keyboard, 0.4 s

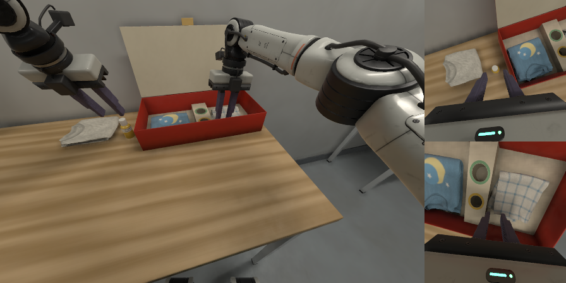R 40 303 448, -12 99 -6, 94 13 31, 31. L -305 223 373, -3 90 42, 100 0 7, 47. Base. Head 0 43. Camera 1169, 0 68 73, 100 0 0

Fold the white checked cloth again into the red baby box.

R> a1 f17 w2
